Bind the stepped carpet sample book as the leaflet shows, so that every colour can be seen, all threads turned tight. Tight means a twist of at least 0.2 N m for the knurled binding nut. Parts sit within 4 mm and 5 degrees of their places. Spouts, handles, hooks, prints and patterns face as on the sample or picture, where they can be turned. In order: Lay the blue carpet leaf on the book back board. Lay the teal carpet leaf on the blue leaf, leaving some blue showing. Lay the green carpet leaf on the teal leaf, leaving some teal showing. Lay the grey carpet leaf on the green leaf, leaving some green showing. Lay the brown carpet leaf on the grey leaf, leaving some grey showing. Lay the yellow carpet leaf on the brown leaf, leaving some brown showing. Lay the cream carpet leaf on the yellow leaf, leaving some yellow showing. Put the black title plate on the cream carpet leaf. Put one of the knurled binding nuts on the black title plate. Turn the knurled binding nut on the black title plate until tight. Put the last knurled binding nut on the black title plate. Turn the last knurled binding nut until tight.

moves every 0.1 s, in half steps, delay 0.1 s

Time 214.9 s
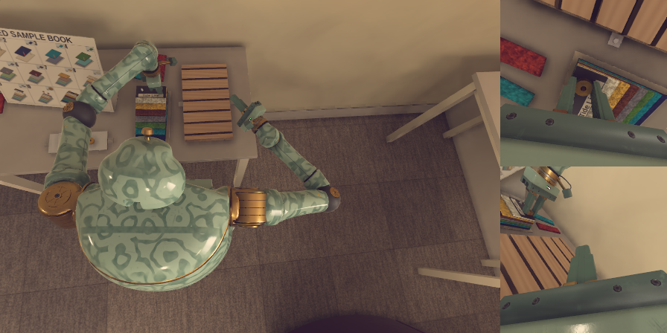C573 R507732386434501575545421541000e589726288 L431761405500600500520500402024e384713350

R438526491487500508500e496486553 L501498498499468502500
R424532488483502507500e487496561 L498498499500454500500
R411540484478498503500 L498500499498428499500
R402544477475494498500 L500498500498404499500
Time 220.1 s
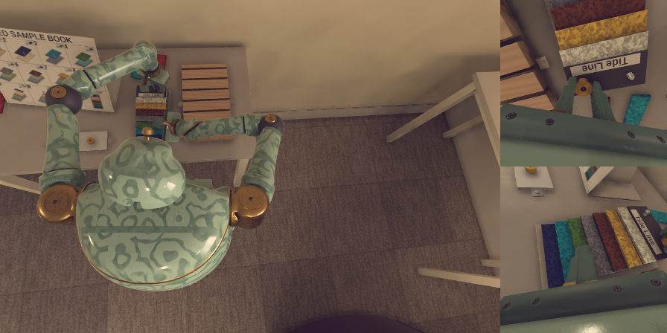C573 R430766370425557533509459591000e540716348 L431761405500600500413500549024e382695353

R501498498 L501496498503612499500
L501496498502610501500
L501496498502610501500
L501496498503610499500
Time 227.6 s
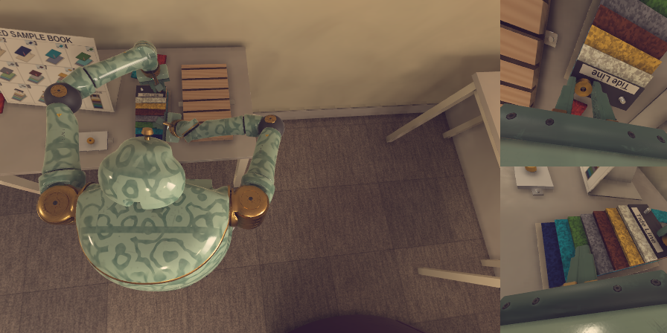C573 R430767370425557533509459591000e540717348 L430761405500600500401500488026e383692353

L502498501503610499500
L503498499503612499500
L501496498503612499500
L501496498502610501500
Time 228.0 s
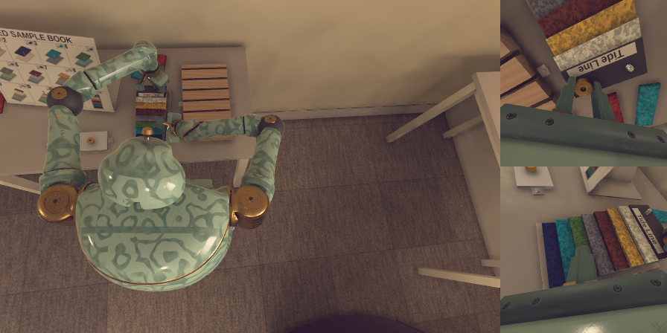C573 R430767370425557533509459591000e540717348 L431761405500600500425500566025e382696353

L501496498502610501500
L501496498502612501500
L499496497502610501500
L498498499502610501500e500512500
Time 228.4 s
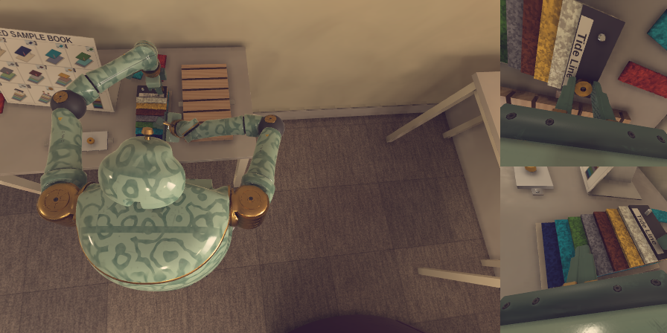C573 R430767370425557533509459591000e540717348 L431761405500600500498500600025e382701352

L501496498503610499500
L501496498503610499500
L501498498503610499500
L499498497502612501500
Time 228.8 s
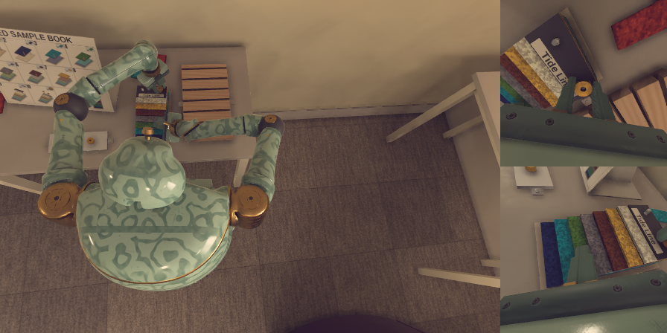C573 R430767370425557533509459591000e540717348 L431761405500600500572500569025e382704352

L499498497502612501500
L501498498503610499500
L501498498501610498500
L501498498500610500500
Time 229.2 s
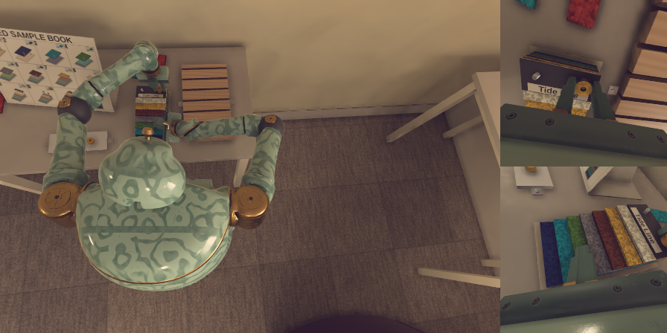C573 R430767370425557533509459591000e540717348 L431761405500600500600500503025e383708351

L499498497503610499500e502508501
L498498499503612499500
L498498499502612501500
L501498498502608501500
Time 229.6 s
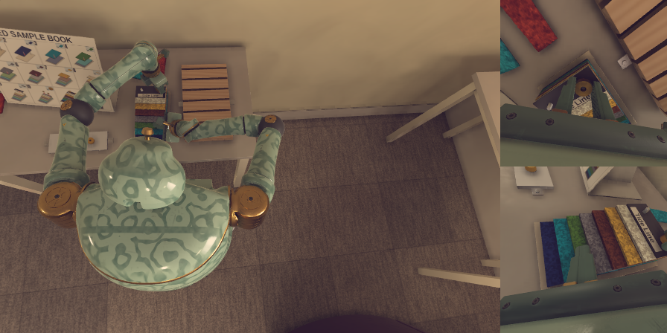C573 R430767370425557533509459591000e540717348 L431761405500600500561500421025e383711351

L500498500500576500500
L500498500500534500500
hold
hold
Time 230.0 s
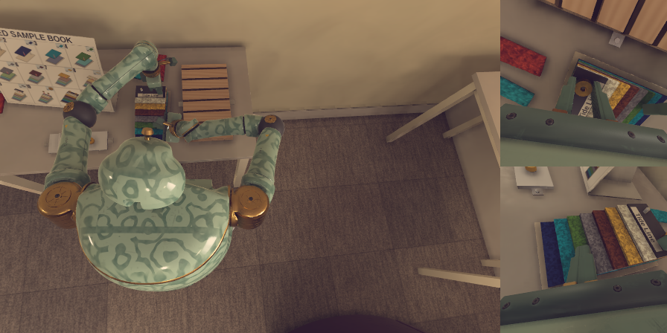C573 R430767369425557533509459591000e540717348 L431761405500600500520500402025e384713350

L500498500500476500513
L500498500500450500500
R500500500 L499498497500424500500
L501498498498404499500
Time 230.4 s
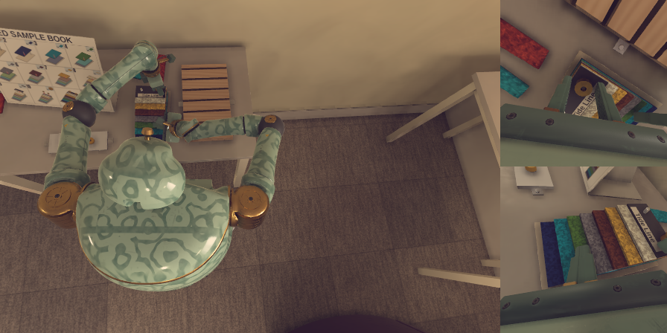C573 R430767370425557533509459591000e540717348 L431761405500600500544500410038e384713350

R499502497 L501498498498396499500
L501498498497394501500
L498500499499392502500
L500498500500392500500
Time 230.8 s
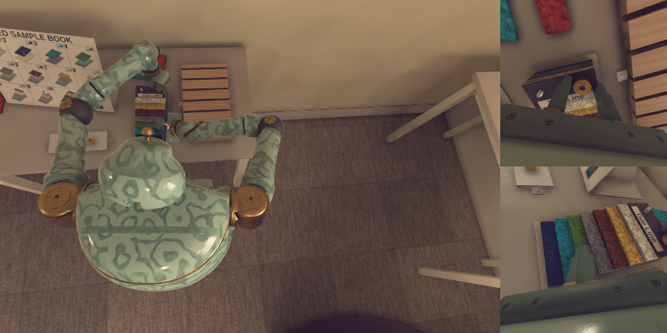C573 R430767369425557533509459591000e540717348 L431761405500600499595500468038e383710351

L501498498498394499500
L501498498498394499500
L501498498500392500500
L501500498498392499500
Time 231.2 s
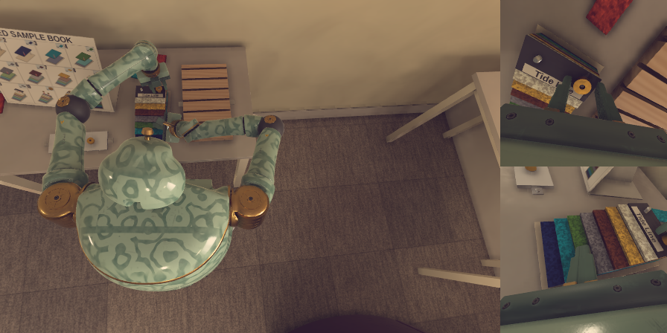C573 R430767369425557533509459591000e540717348 L431761405500600500589500546038e382707351

L500498500498394499500
L500498500497394501500e499476502
L501500498497394501500
L501498498498392499500
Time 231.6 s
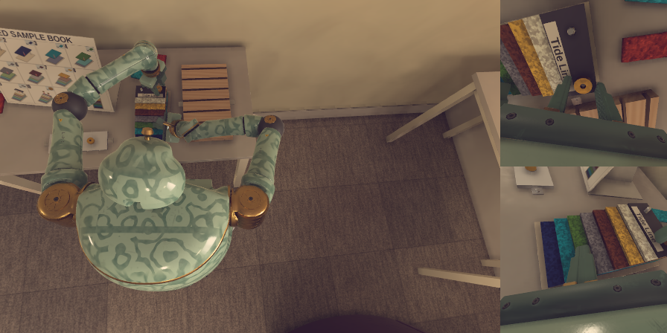C573 R430767369425557533509459591000e540717348 L431761405500600500528500596038e382703352

L501498498500392500500
L498500499499394502500
L500498500498394499500
L501498498498394499500
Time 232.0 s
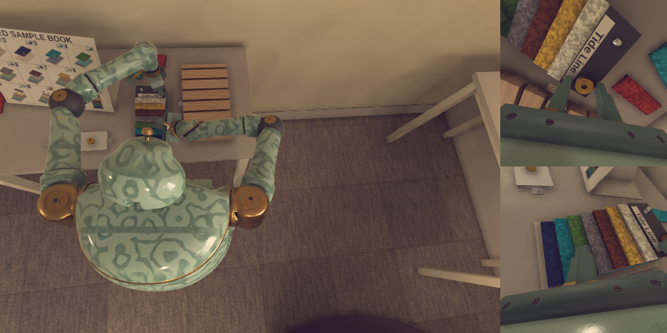C573 R430767369425557533509459591000e540717348 L431761405500600500450500586038e382699352

L501498498498392499500
L501500498498392499500
L500498500500394500500e504474501
L501498498500394500500
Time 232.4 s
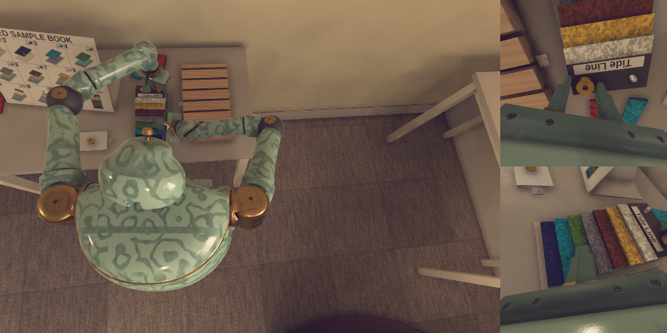C573 R430767369425557533509459591000e540717348 L431761405500600500403500523038e382695353

L501498498498392499500
L501500498498392499500
L500498500498394499500
L501500498498394499500
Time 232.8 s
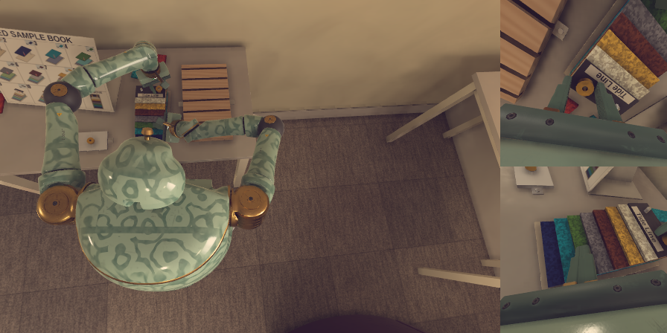C573 R430767369425557533509459591000e540717348 L431761405500600500416500446038e383690353

L500498500499392502500e511472499
L499498497499392502500
L501498498498394499500
L501498498498402499500
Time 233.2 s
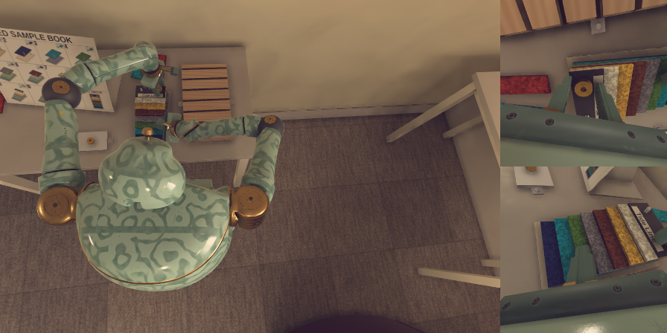C573 R430767369425557533509459591000e540717348 L431761405499600500482500402038e385685353

L498498499500438500500
hold
L501500498500498500500
hold
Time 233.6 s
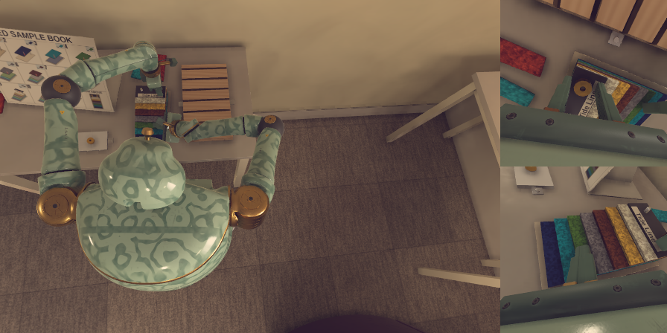C573 R430767369425557533509459591000e540717348 L431761405500600500519500402038e386683353

L501498498500500500462
L500498500
hold
hold
R500500500 L500500500500508500500
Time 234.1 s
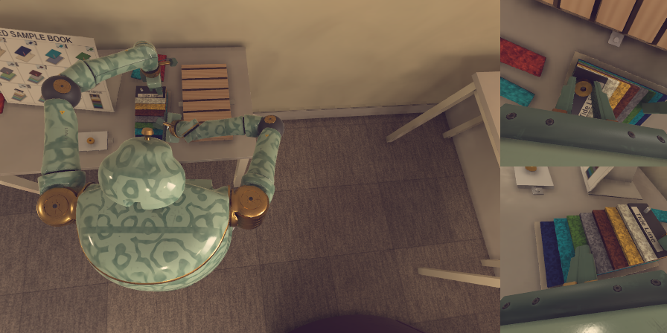C573 R430767369425557533509459591000e540717348 L431761405500600500519500402025e386683353

L500500500500544500500
L500500500502582501500
R501502498 L500500500503600499500e491516501
L499500502501604498500
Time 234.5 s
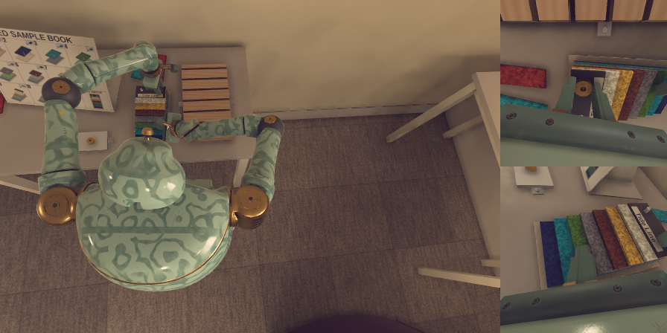C573 R430767369425557533509459591000e540717348 L431761405500600500478500402025e385685353

L499500502503604499500
L499500502503604499500
R500500500 L499500502503604499500
L501500503503604499500
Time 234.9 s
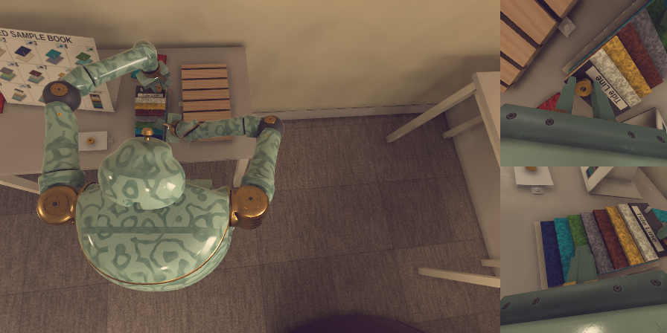C573 R430767369425557533509459591000e540717348 L430761405500600500416500446025e383689353

L502500501503604499500
L502498501503604499500
L502498501503604499500e496514499
L504498501503604499500
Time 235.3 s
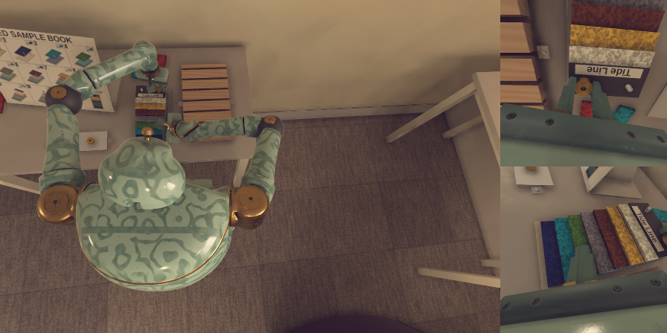C573 R430767369425557533509459591000e540717348 L430761405500600500402500522024e382694353

L504498501503604499500
L502498501503604499500
L502498501503604499500
L502498501503604499500
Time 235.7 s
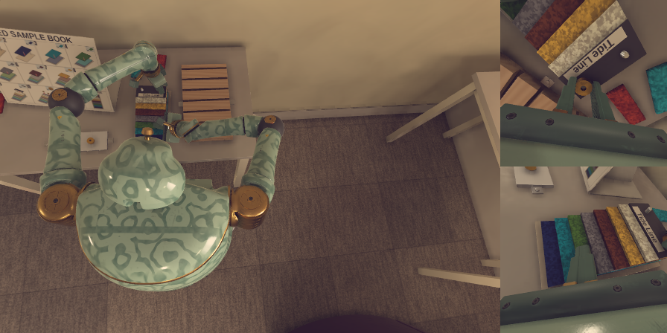C573 R430767370425557533509459591000e540717348 L430761405500600500446500584024e382698352

L502498501503604499500
L503498499503604499500
L503498499503604499500
L503498499503604499500e502510501
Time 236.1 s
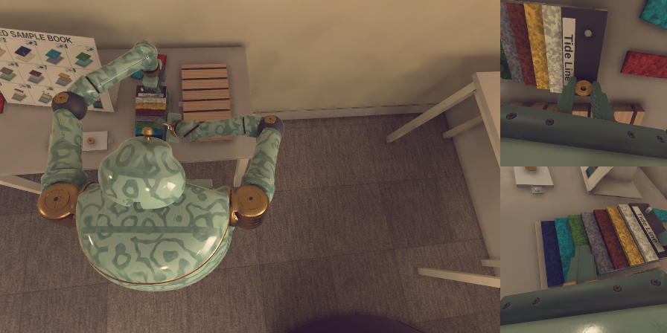C573 R430767370425557533509459591000e540717348 L430762405500600499521501598024e382702352

L501498498503604499500
L501498498503604499500
L501498498503604499500
L501498498503604499500
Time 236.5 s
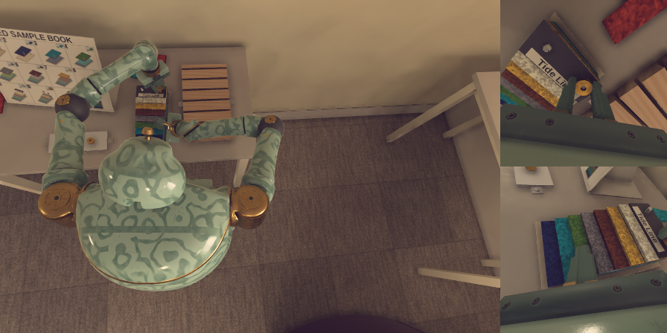C573 R430767370425557533509459591000e540717348 L431762405500600499584501554024e382705352

L501498498503604499500
L501498498503604499500
L499498497501604498500
L499498497501604498500
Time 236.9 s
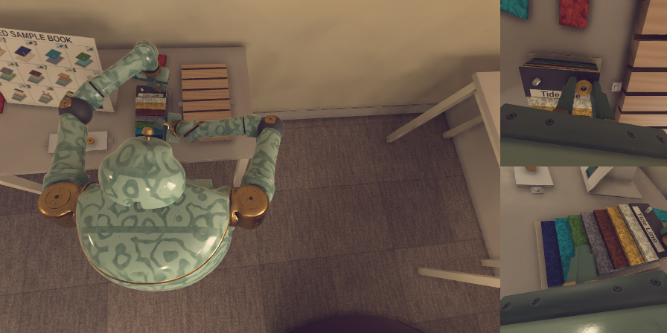C573 R430767370425557533509459591000e540717348 L431762405500600500598500479024e383709351

L499498497503604499500
L499498497503604499500
L499498497502604501500e503508499
L499498497502598501500
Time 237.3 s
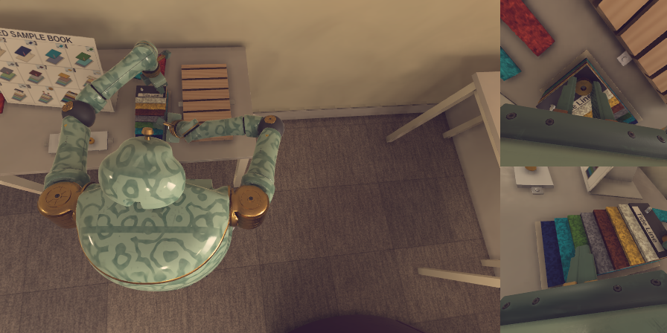C573 R430767370425557533509459591000e540717348 L431762405500600500555500416024e384713350

L498498499500560500500
L498498499500522500500
hold
hold
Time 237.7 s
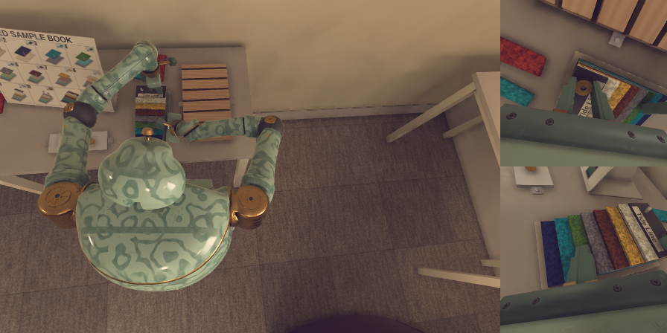C573 R430767370425557533509459591000e540717348 L431762405500600500520500402024e384714350

L498498499500476500514
L498498499500450500500
R501502498 L501500498500422500500
L503500499497402501500
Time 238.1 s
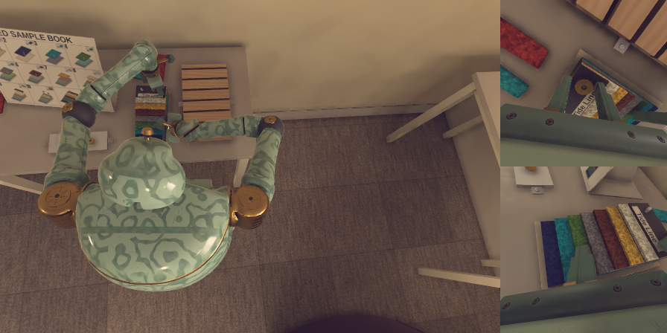C573 R430767370425557533509459591000e540717348 L430762405500600500544500410038e384713350

L501500498497392501500
L501498498498390499500
L500498500500390500500
L500498500500390500500
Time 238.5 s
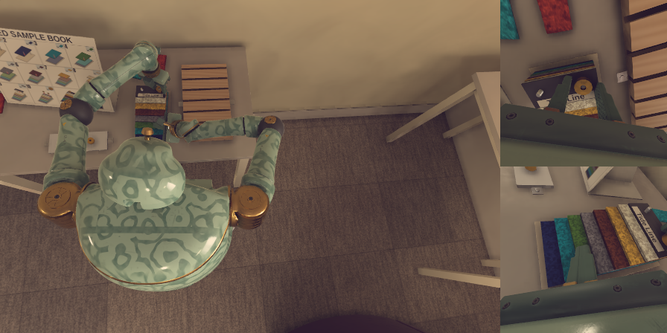C573 R430767369425557533509459591000e540718347 L430762405500600500595500470038e383710351

L501498498498390499500
L501500498498392499500
L500498500498392499500
L501498498498390499500e498476506
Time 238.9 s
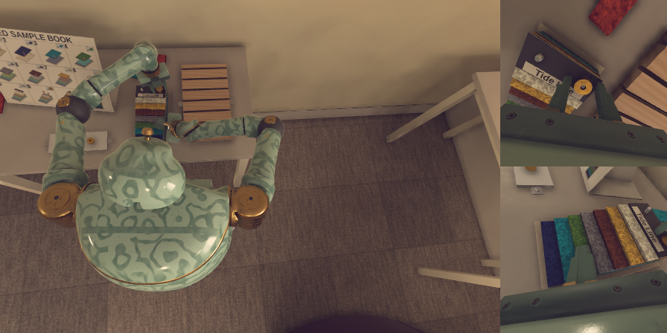C573 R430767369425557533509459591000e540718347 L431762405500600500587500550038e382707351

L501500498497390501500
L500498500497390501500
L500498500500390500500
L501500498500390500500
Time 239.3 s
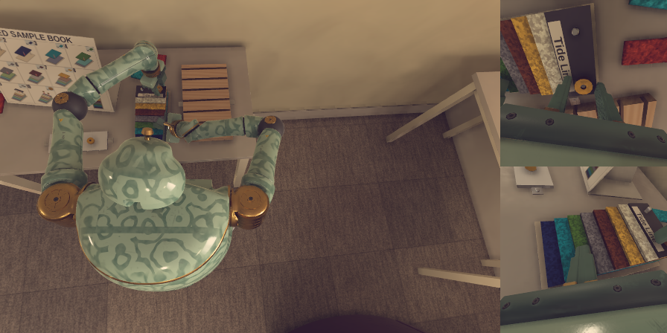C573 R430767369425557533509459591000e540718347 L431762405500600500522500598038e382703352

L501498498498392499500
L500498500498392499500
L500498500498390499500
L501500498498398499500
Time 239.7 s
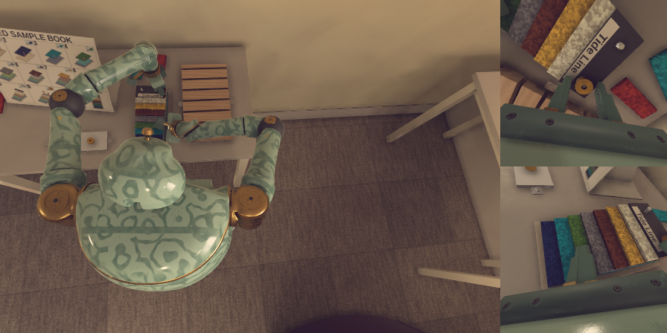C573 R430767369425557533509459591000e540718347 L431762405500600500443500582038e382699352

L501500498500436500500
hold
hold
hold
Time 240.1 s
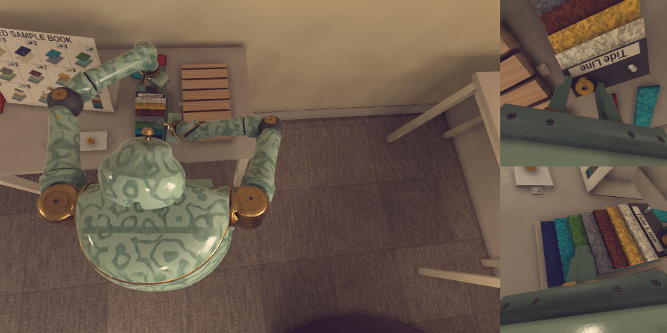C573 R430767369425557533509459591000e540718347 L431762405500600501416500554038e382697352

L498498499498500499462
L498498499500506500500
L498500499500542500500
L500500500500580500500e501508498
